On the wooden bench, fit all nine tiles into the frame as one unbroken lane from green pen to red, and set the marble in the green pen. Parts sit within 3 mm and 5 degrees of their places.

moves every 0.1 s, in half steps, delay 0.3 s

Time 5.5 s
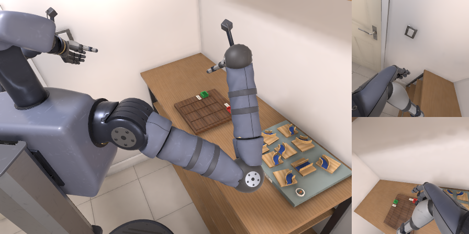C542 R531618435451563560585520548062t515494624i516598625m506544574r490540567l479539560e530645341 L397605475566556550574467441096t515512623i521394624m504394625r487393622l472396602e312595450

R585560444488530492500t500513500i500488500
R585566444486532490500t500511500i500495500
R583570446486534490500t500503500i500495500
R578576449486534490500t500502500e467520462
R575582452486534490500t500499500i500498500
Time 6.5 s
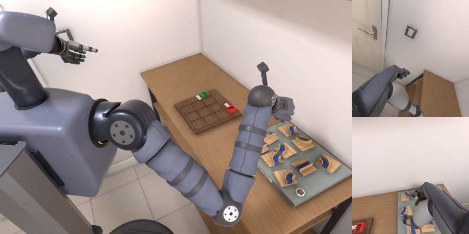C542 R573654408497581559599510492019t516522624i516569624m506544573r490540565l479539559e512660326 L397604475566556550574467441096t515512623i521394624m504394625r487393622l472396602e312595450

R517590490491520494500e471522507
R507568496495512497500e477520508
R502544499e484512504
R499522502e492506500
R500508500
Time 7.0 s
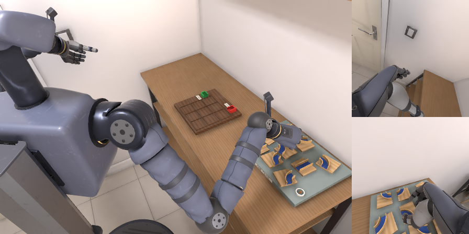C542 R583681402516586548595501468024t515520624i515574625m506544574r490540566l479539560e503666326 L398604475566556550574467441096t515512623i521394624m504394625r487393622l472396602e312595450

hold
hold
hold
hold
hold
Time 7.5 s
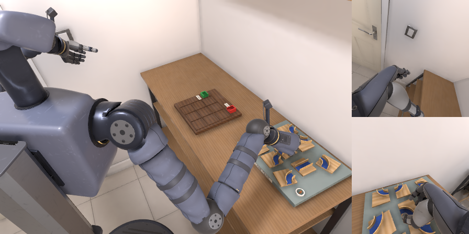C542 R583686402517586548594500467024t515520624i515574625m506544574r490540566l479539560e502667326 L397605475566556550574467441096t515512623i521394624m504394625r487393622l472396602e312595450

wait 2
R498512501t500505500i500495500
R496524501
R496528499i500495500
R498524499t500503500i500495500
R498516499t500503500i500495500
Rt500503500i500495500
R501502498t499503500i500495500
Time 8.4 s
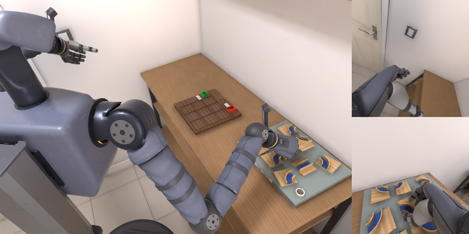C542 R583691402517586548594500467016t515525624i515569625m506543574r490540566l479539560e500669326 L397605475566556550574467441096t515512623i521394624m504394625r487393622l472396602e312595450

Rt499504500i500495500
Rt500501500i501494500
Rt501504499i501495498
Rt501510497i501490496m500500497r500500497l500500498
Rt501515496i502487495l501500497
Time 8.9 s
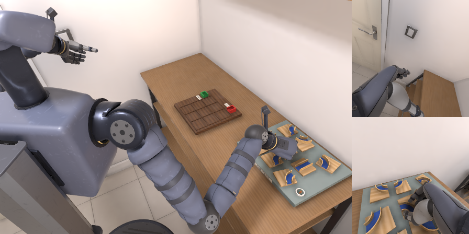C542 R583692402517586548594500467011t515527625i515563626m506543574r490540566l479539560e500669326 L397605475566556550574467441096t515512623i521394624m504394625r487393622l472396602e312595450

Rm500500497r500500497
Rt501514496m500500497r500500497l501501497
R499496502m500500497r500500497
R499482502m500500497r500500497l500500498
R494464507m500500497r500500497l500500498
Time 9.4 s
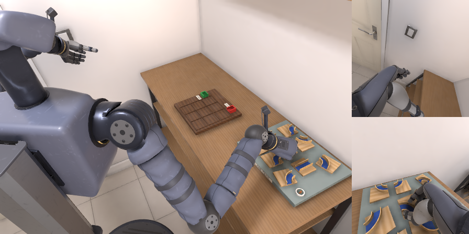C542 R583692402517586548594500467009t515528624i516562625m506544571r490540563l479540556e500669326 L397605475566556550574467441096t515512623i521394624m504394625r487393622l472396602e312595450

R480450530e518494511
R461446554m500500497r500501497l500501498e523498529
R444460578e520508549
R435478594m500500497l500501498e514514564
R432490600e509514573
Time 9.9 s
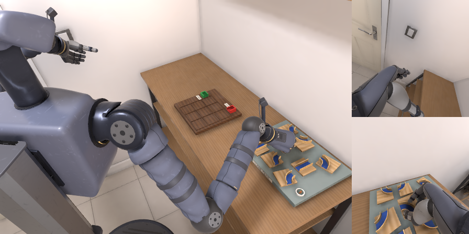C542 R578682408517586548594500467009t515529624i516562625m506544566r490540558l479540553e503668329 L398604475566556550574467441096t515512623i521394624m504394625r487393622l472396602e312595450

R430496599m500501498r499501499l500501499e504514578
R428500597e497514582
R430500597502502501500e491512587
R430498599r500502499
R430500599499498502500
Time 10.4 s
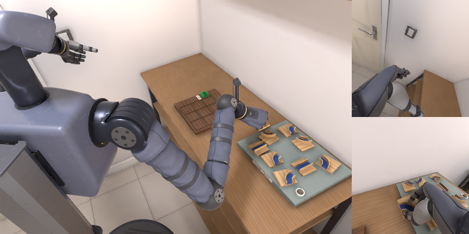C542 R559679435517586548594500466010t515529624i516562625m506545563r490541556l478542551e505672350 L398604475565557550574467441096t515512623i521394624m504394625r487393622l472396602e313595450

R430500599499498502500
R430500599
R428498597e467492591
R428500597e466486588
R430504597e458482588
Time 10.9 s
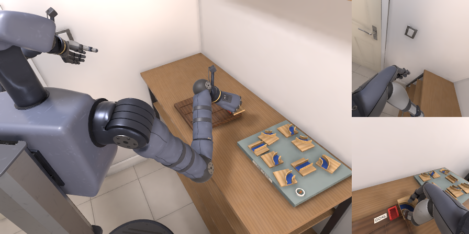C542 R540679463517586548594501466010t515529624i516562625m506545563r490543556l478542551e498673376 L398605475565557550574467441096t515512623i521394624m504394625r487393622l472396602e313595450

R433506596502500501500e453478583
R441512581e459478568
R454520562
R474524536
R488524515
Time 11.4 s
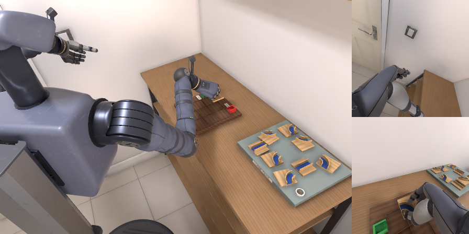C542 R521681489517586548594501465010t515529624i516562625m506545563r490543556l478542551e487668399 L397605475565556550574467441096t515512623i521394624m504394625r487393622l472396602e313595450

R497514503
hold
hold
hold
hold
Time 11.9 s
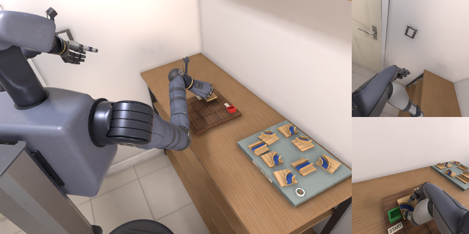C542 R517686494517586548594501466010t515529624i516562625m506545563r490543556l478542551e484667402 L397605475566556550574467441096t515512623i521394624m504394625r487393622l472396602e312595450

R501512498498504499500
R499524498496506499500
R498524499
R500518500
R500514500
R500510500
R498510499
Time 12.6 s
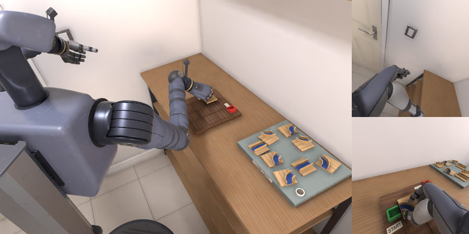C542 R517690494518587546593500463010t515529624i516562625m506545563r490543556l478542551e482668402 L397605475566557550574467441096t515512623i521394624m504394625r487393622l472396602e312595450

R498508499t502514496
hold
hold
hold
hold
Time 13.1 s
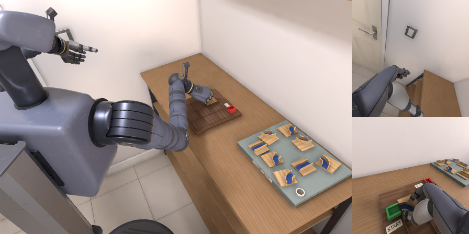C542 R517692494518587546593500463010t516529624i516562625m506545563r490543556l478542551e482668402 L397605475566556550574467441096t515512623i521394624m504394625r487393622l472396602e312595450

hold
Rt501507498i501493498
R502498501t499500500i500499500
R502496501t500498500i500501500
R501490498t500498500i500503500
R504472493t500497500i500504500
R515456483t500493500i500509500m500500502r500499502l500499501
R541454455500496500500t500494500i500508500m500499507r500496503l501498505
R565464426500494500500i499506500m500498507r500498506l500499503e556516438
R578478411502494501500m500499507r500499504l501499505e563518422
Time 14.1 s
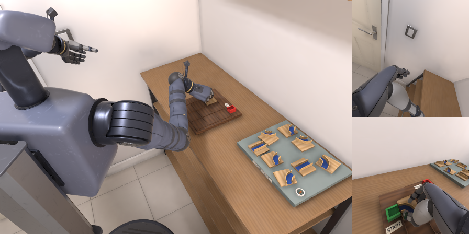C542 R518688493518587546593500463015t515525624i516566625m506545563r490543556l478542551e483668401 L397605475566556550574467441096t515512623i521394624m504394625r487393622l472396602e312595450

R581488408502494501500m500500505r500500503l501499504e556516414
R581496408500494500500i500501500r500500502e551512410
R579498407500494500500m500500502r500500502l500499502e546504407
R579500407500496500500r500500502l500500502e542498406
R581500408500496500500m500500501r500500502
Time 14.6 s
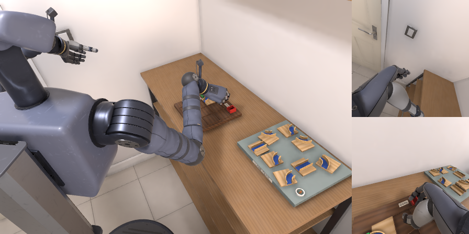C542 R537681471516586548595501468024t515520624i515574625m506543573r490540562l479539558e499672380 L398604475566556550574467441096t515512623i521394624m504394625r487393622l472396602e312595450

R581500408501494498500r500500502
R581500408501494498500
R581500408500494500500r500500501
R578500409500494500500e518478416
R579500407502496501500e513476421
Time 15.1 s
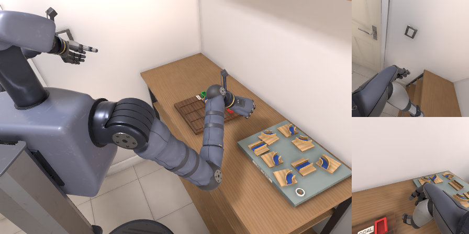C542 R559681446513586549597500474024t515520624i515574625m506543574r490540565l479539560e508670354 L398605475566556550574467441096t515512623i521394624m504394625r487393622l472396602e312595450

R581500408502496499500e507476429
R581500408501494498500
R579500407
R579500407500496500500
R581500408500494500500
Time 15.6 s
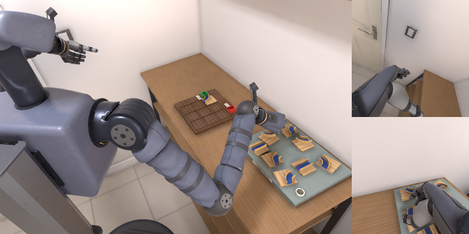C542 R581681420510585551598500479024t515520624i515574625m506543574r490540566l479539560e511664333 L398604475566556550574467441096t515512623i521394624m504394625r487393622l472396602e312595450

R581502408501494498500e512468462
R578504409501496498500e515468467
R567506421501496498500e514472479
R552510437
R533514461500498500500
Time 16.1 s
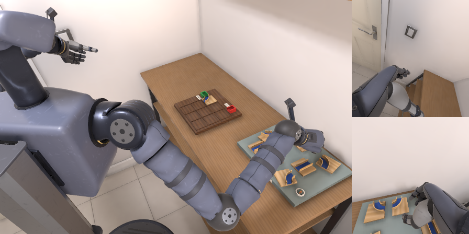C542 R603681394508585552599500485024t515520624i515574625m506543574r490540566l479539560e514656322 L397605475566556550574467441096t515512623i521394624m504394625r487393622l472396602e312596450

R516516479
R506510491
hold
hold
hold
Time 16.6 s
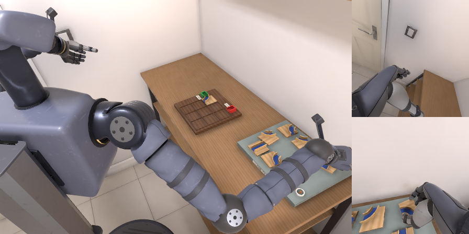C542 R614684382506585552599500488024t515520624i515574625m506543574r490540566l479539560e516652320 L398605475566556550574467441096t515512623i521394624m504394625r487393622l472396602e312595450

hold
hold
R499516502t500503500i500496500
R499530502t500504500i500495500
R499532502t500504500i500495500
R500526500t500503500i500495500
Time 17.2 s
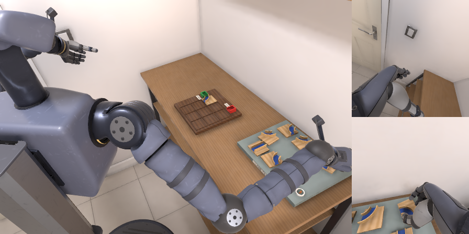C542 R614686382507585552599500487023t515520624i515574625m506543574r490540566l479539560e516653321 L397604475566556550574467441096t515512623i521394624m504394625r487393622l472396602e312595450

R500518500t500503500i500495500
R500510500t500503500i500495500
Rt500503500i500495500
Rt499503500i500495500
Rt499503500i500494500
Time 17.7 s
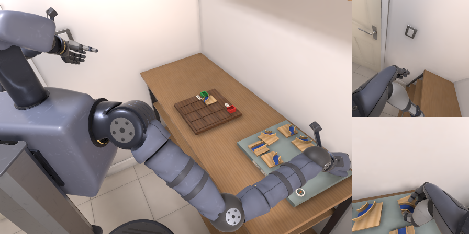C542 R614692382506585552599500487014t515526624i515566626m506543574r490540566l479539560e515655322 L398604475566556550574467441096t515512623i521394624m504394625r487393622l472396602e312595450

Rt499500500i500498499
Rt501506499i501493498m500500499r500500499l500500499
Rt501512497i502489496m500500497r500500497l500500497
Rt501515496i502487495l501500497
Rm500500497r500500497
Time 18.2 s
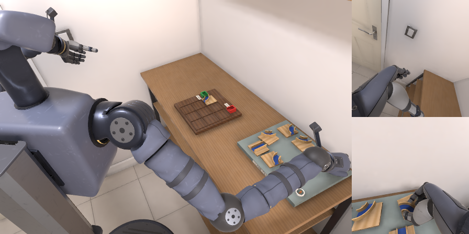C542 R614692382507585552599500487011t515527624i515562625m506543574r490540566l479539560e515655322 L397605475566556550574467441096t515512623i521394624m504394625r487393622l472396602e312595450

R500496500t501515496i502486496m500500497r500500497l501501498
R498480501m500500497l501500498
R495462505500498500500t502514496m500500497r500500497l500500498
R476450527500488500500m500500497l500500498
R453448552500476500500m500500497r500501497l500500498
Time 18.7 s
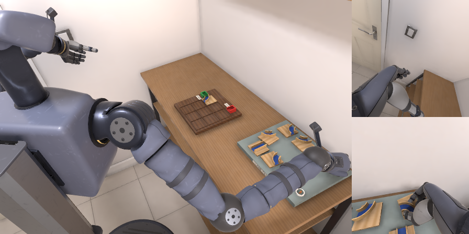C542 R614691383507585552599500487009t515528624i515561625m507544569r490540561l479540556e515655322 L398605475566557550574467441096t515512623i521394624m504394625r487393622l472396602e312595450

R435460572500468500500e504488486
R426476584500464500500m500500497l500501498
R420490588499464502500
R419496592501464502500m500501498r499501499
R419498592502462501500
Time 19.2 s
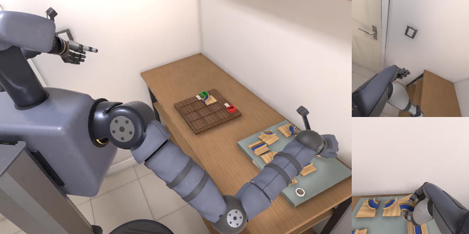C542 R600680397495585552600500510009t515528624i515561626m507544565r490541558l479540553e516652319 L397605475566556550574467441096t515512623i521394624m504394625r487393622l472396602e312595450

R418500590500464500500m500501499r500501499l500501499
R418500590500464500500
R417498592499464502500e525488530
R419498592501464502500r500502499e530486535
R420500590502464501500
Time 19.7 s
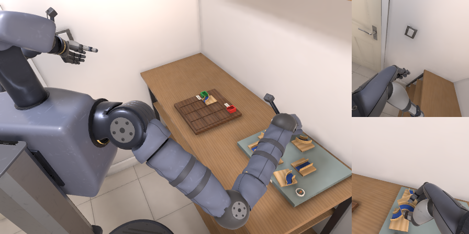C542 R576679423477585547590500543010t515528624i515561626m507545563r490542556l478542551e519652324 L397604475566556550574467441096t515512623i521394624m504394625r487393622l472396602e312595450

R420500590500464500500
R419498592500464500500
R419498592502464501500
R417500592501464502500
R419502594499464502500
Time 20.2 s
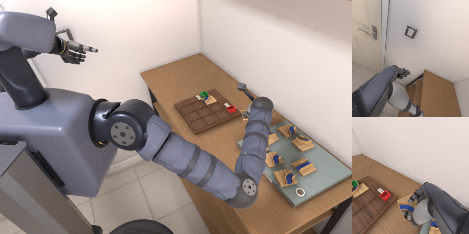C542 R553679448462585536570501571010t515528624i515561626m507545563r490543556l478542551e527649337 L398604475565556550574467441096t515512623i521394624m504394625r487393622l472396602e313595450

R422506591500466500500
R431512579502470501500
R444520562502476501500
R467524537502484501500
R486524515
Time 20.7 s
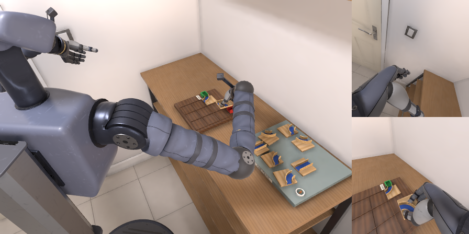C542 R531681471452585521543502590010t515528624i515561626m507545563r490543556l478542551e528651361 L397605475565557550574467441096t515512623i521394624m504394625r487393622l472396602e313595450

R497514503500498500500
hold
hold
hold
hold
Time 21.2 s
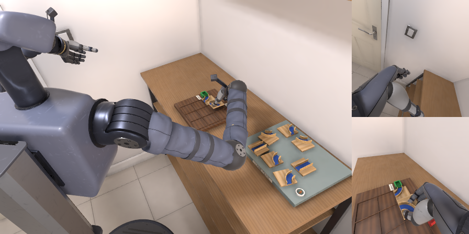C542 R526686476450585518536502593010t515528624i515561626m507545563r490543556l478542551e525654367 L397605475566556550574467441096t515512623i521394624m504394625r487393622l472396602e312595450

R500500500
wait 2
R499512502504500499500
R499522502509500498500
R498522499507500498500
R500516500
R500514500
R500512500
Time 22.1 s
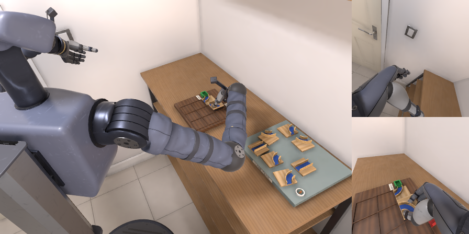C542 R526689477451585521536498593010t515528624i515561626m507545563r490543556l478542551e524656366 L397605475566557550574467441096t515512623i521394624m504394625r487393622l472396602e312595450

R500510500
R500506500
hold
R500502500
hold
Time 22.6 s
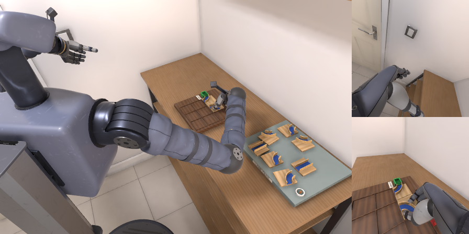C542 R526692477451585521536497593010t516528624i515561626m507545563r490543556l478542551e523657366 L397605475566556550574467441096t515512623i521394624m504394625r487393622l472396602e312595450

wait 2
R500500500t500507499i501492498
Rt499500500i500499500
R500496500t500498500i500501500
R501490498t500497500i500503500
R502474494500504500500t501497500i500504500
R507458483500510500500t500493500i499510500m500500502r500499502l500499501
R522456456500524500500i500510499m500501504r500496504l501497503
R536462429499540502500t499496500m500500506r500499505l500499504
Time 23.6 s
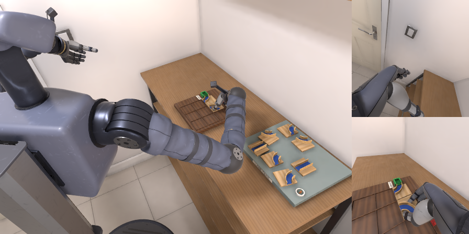C542 R527691476452585521536497593014t515525624i515564626m507545563r490543556l478542551e524656365 L398605475566557550574467441096t515512623i521394624m504394625r487393622l472396602e312596450

R542474414499546502500m499500506r500499503l500499503e501490403
R543486410498546499500m499499505r499501504l500501504e485502409
R542496412498546501500m500499504
R542500412498548501500m500499504r500501503
R545502411498548501500r500500502l500500501
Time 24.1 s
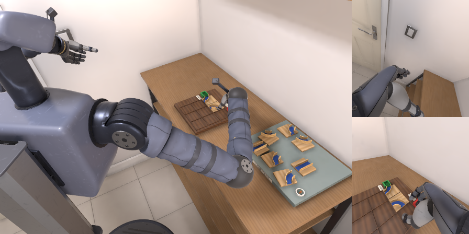C542 R535681460460585535564498577026t515519624i515574625m506545570r490541561l478540555e525653343 L398604475566556550574467441096t515512623i521394624m504394625r487393622l472396602e312595450

R545502411498548501500
R545502411498548499500i500499500r500499501l500499501
R543502410498548499500r500499501
R542502412498548501500l501500501
R542504412498548501500r500499501l501500501
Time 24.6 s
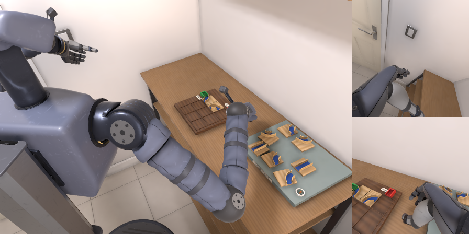C542 R548680436479585548591499541025t515519624i515575625m506544574r490541564l478540558e512659325 L397604475566556550574467441096t515512623i521394624m504394625r487393622l472396602e312595450

R544504412498548501500
R544506412496548501500e462514486
R542506414496548501500e468512489
R541508416498548501500e470516496
R536510427498542501500e475516500
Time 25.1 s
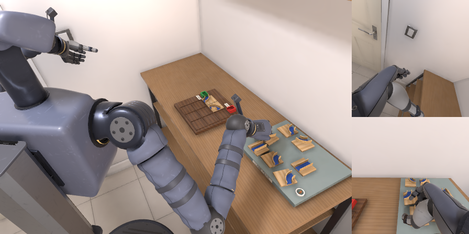C542 R561680412502585552600500496025t515519624i515574625m506544574r490540566l479539559e499665318 L397604475566556550574467441096t515512623i521394624m504394625r487393622l472396602e312595450

R528514441498534501500e482512504
R518518463499522502500
R509520482500510500500
R504514493498504499500
hold
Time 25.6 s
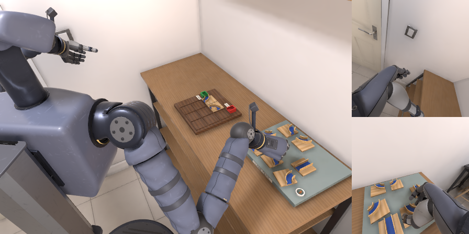C542 R571683392520586546591500460025t515519624i515574625m506544574r490540566l479539559e493668317 L397605475566556550574467441096t515512623i521394624m504394625r487393622l472396602e312595450

hold
hold
hold
R500514500t500505500i500496500
R500528500
R500532500i500496500
